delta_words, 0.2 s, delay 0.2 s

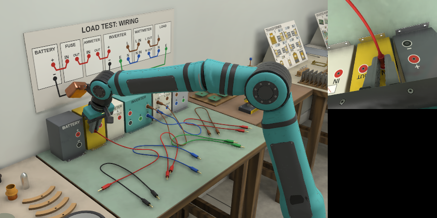R -268 644 1226, -29 91 29, -69 0 -72, 11. Camera 742, 0 42 91, 100 0 0

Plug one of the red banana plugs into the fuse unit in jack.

R right 1 up 1 tipaway 0 open 13
